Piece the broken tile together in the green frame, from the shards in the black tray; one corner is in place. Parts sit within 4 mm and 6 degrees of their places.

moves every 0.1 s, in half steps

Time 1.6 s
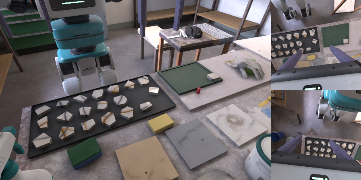C540 R399558405500600500592500539128e325503403 L521558400500600500592500539128e531503474

hold
B500500496
B501500486
B503500473
L497500498 B504500460
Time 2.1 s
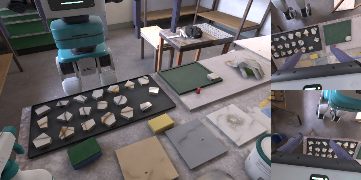C540 R395558405500600500594500535128e321503406 L517558395500600500594500535128e530503468

R498500499 B505500448
R497500501 L498500499 B505500439
L498500499 B506499432
B506499428
L498500499 B506500426
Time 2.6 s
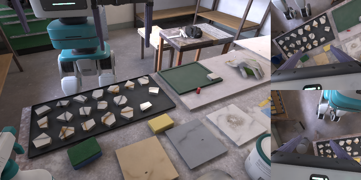C540 R375558408500600500599500512128e303503427 L490558370500600500599500512128e520503438

B506500427
B506500430
B506499436
B505499445
B504500456
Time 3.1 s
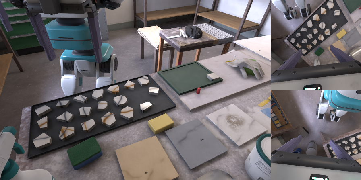C540 R353558418500600500599500485128e290503454 L454558350500600500599500485128e503503409

B503500467
L504500501 B502500480
R501500498
L504500501
hold
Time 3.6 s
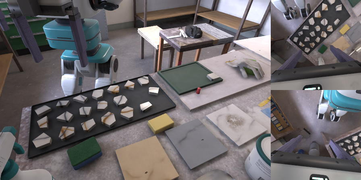C540 R350558420500600500598500480128e288503461 L448558348500600500598500480128e497503403

L500500500
hold
hold
hold
L505504503500494500495
L515512510500482500466
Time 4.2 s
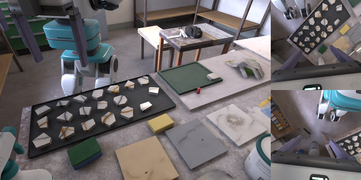C540 R349558420500600500598500480128e288503461 L448558348500600500598500482128e498503403

L535526523500460500500
L552542537500436500460
L566554549500416500461
L575562557500406500474e583522552
L580566557500400500500e581526558
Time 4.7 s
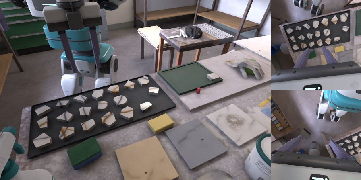C540 R350558420500600500598500480128e288503461 L463570359500600499590500543059e516507412

L580566557502400501500e577542558
L578566556502400501500e574560558
L580564557502400501500e571574564
L580564557503400499500e564584566
L580566557501398498500e554578574
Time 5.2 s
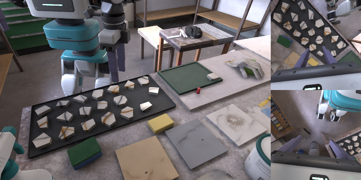C540 R350558420500600500598500480128e288503461 L485588374499600500517500598059e536525430

L580566557501398498500
L577564558500400500500
L580564557501402498500
L578564556503404499500
L571558552502410501500
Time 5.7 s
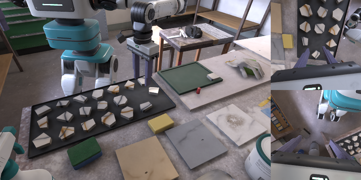C540 R350558420500600500598500480128e288503461 L506606390499600500430500572059e545546454

L561550545501420498500
L547540534501440498500
L534528525501458498500
L522516514499474497500
L510506507498488499500
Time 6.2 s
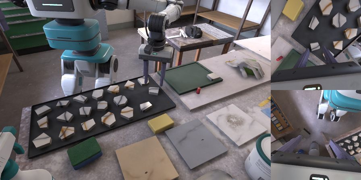C540 R350558420500600500598500480128e288503461 L518616398500600500404500527059e545554469

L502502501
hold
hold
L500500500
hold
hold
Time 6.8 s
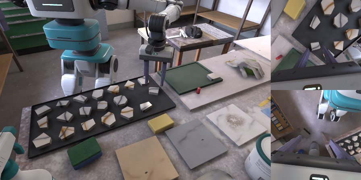C540 R350558420500600500598500480128e288503461 L519616399500600499403500526059e545554469

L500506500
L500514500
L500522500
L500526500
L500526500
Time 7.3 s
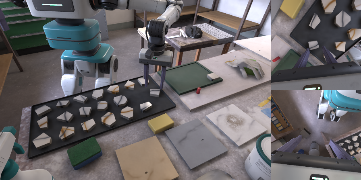C540 R350558420500600500598500480128e288503461 L519621399500600500404500526059e545554469

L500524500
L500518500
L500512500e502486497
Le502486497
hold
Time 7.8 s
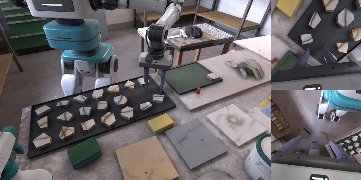C540 R349558420500600500598500480128e288503461 L519625399500600500403500526059e545552469

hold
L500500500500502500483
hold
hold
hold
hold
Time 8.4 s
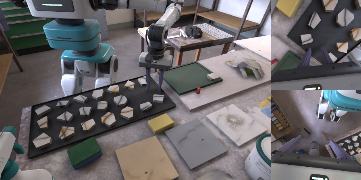C540 R350558420500600500598500480128e288503461 L519625399500600500404500527042e545552469

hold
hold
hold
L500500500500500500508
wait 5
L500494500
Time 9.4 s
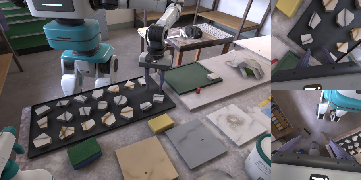C540 R350558420500600500598500480128e288503461 L519625399500600500404500527050e545552469

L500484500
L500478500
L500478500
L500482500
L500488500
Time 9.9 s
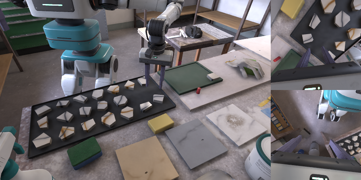C540 R350558420500600500598500480128e288503461 L519620399500600499404500527050e545551469

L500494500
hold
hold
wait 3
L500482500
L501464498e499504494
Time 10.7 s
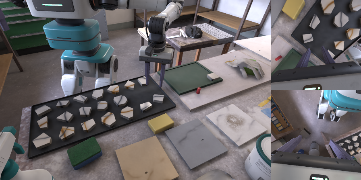C540 R350558420500600500598500480128e288503461 L519617399500600500404500527050e545551469

L501460491e499506487
L504468483500500500504e500498478
L510486466500502500500
L515504452500502500508
L514522449502504501500
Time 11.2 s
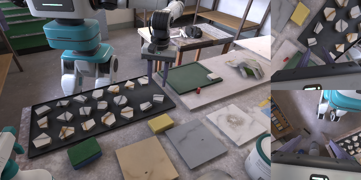C540 R350558420500600500598500480128e288503461 L521612390500600500404500528058e545549463

L513534458500504500509
L509532475
L503522488
L501512496
hold
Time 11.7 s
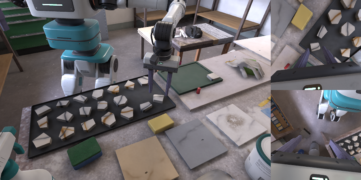C540 R350558420500600500598500480128e288503461 L522619385500600500404500530059e545546457

hold
L500500500
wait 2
L502510501
L502520501
L500524500
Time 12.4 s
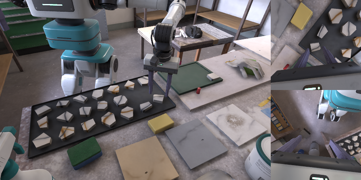C540 R350558420500600500598500480128e288503461 L523620385500600500404500529059e545546457

L500524500
L500518500
L500510500
hold
hold
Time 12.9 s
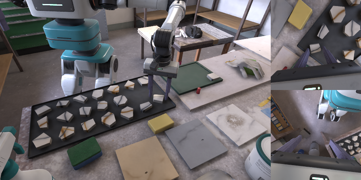C540 R350558420500600500598500480128e288503461 L523625385500600500404500530059e545545456

L500500500500500500483
hold
hold
hold
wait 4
L500478500
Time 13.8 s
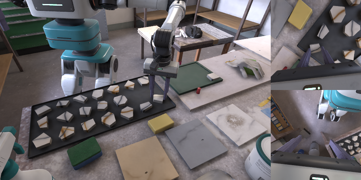C540 R350558420500600500598500480128e288503461 L523625385500600500404500530046e545545456

L502456501
L507448504500496500500
L518450512501494498500
L547460531501486498500
L575472550500476500500
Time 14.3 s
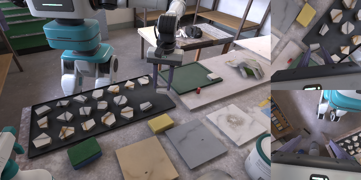C540 R349558420500600500598500480128e288503461 L528613388501600500403501524046e546547462

L598486565500468500500
L612496574500466500500e489530574
L615502576501464498500e486528568
L615502576501464498500e486520553
L615502576501464498500e489502546
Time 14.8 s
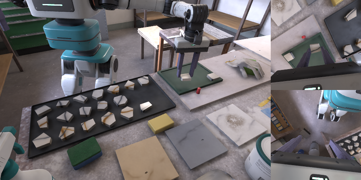C540 R350558420500600500598500480128e288503461 L557611408500600499400500492046e543555481

L613504575501464498500e494484539
L606508568501468498500e496486524
L593508559501472498500e498494511
L571510545501478498500
L551510531499484497500
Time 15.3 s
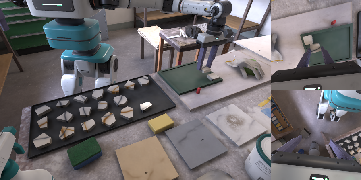C540 R350558420500600500598500480128e288503461 L582613424499600500406499466046e542553487

L531506515501492496500
L514502507501496498500
hold
hold
hold
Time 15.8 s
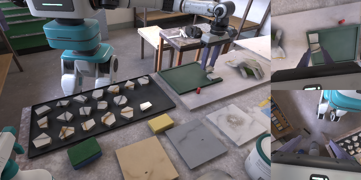C540 R350558420500600500598500480128e288503461 L588614428500600500408500460046e542552487

L500500500
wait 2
L500502500
L498508499
L499510497
L498510499
L498510499
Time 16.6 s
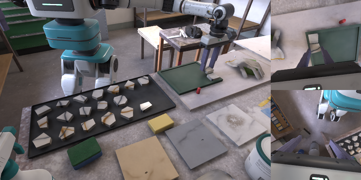C540 R350558420500600500598500480128e288503461 L587616427500600500408500460046e542553487

L500510500499500497500
L501510498
L501508498
L501508498
L501510498
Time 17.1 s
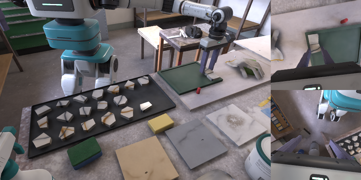C540 R350558420500600500598500480128e288503461 L588619427501600500408501460046e542553487

L500508500
L500506500500500500510e499510497
L500504500500500500505e499510497
Le501502498
hold
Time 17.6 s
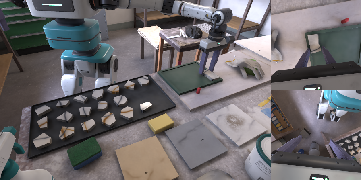C540 R350558420500600500598500480128e288503461 L588620427501600500408501460057e541554487

hold
hold
hold
hold
L500486500
L500470500
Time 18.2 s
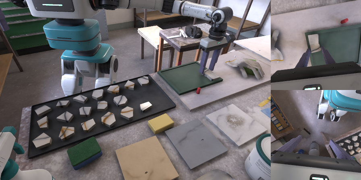C540 R350558420500600500598500480128e288503461 L588619427501600500408501460051e542554487

L492464497
L479466491500498500503
L451472480500492500500e498506503
L421482467502486501504
L398492454499484502500
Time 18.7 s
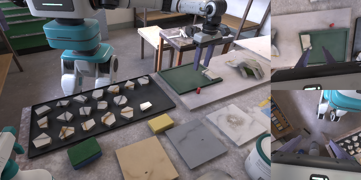C540 R350558420500600500598500480128e288503461 L575611421501600500411501454055e541553488

L384498450499482502500e503488499
L378500448499480502500
L377500447501480503500
L377500447501480503500
L377502447499480502500e513494451
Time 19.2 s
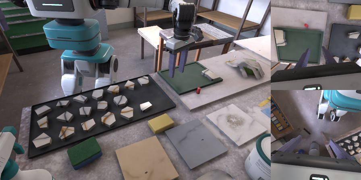C540 R350558420500600500598500480128e288503461 L541611408501600500422501438055e543550484

L378502446499480502500e514492435
L378500446499480502500e513486422
L377500447501480503500e510476408
L377500447501482503500e505470398
L377502447499482502500
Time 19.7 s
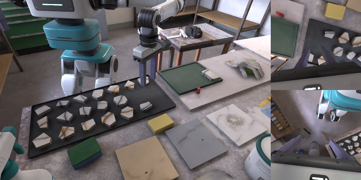C540 R350558420500600500598500480128e288503461 L511611395501600501433501426055e546545461

L378500446499480502500
L378500446499480502500
L378500446498480503500
L376500444498480503500
L376500444499480502500
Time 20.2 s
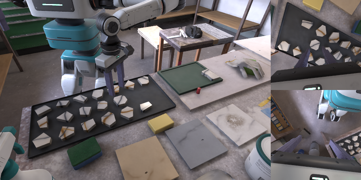C540 R350558420500600500598500480128e288503461 L475611379501600500449501414055e536534427

L377500447499480502500e417468390
L378502446499480502500
L379506444499480502500
L381512448498480503500
L391520452498482503500
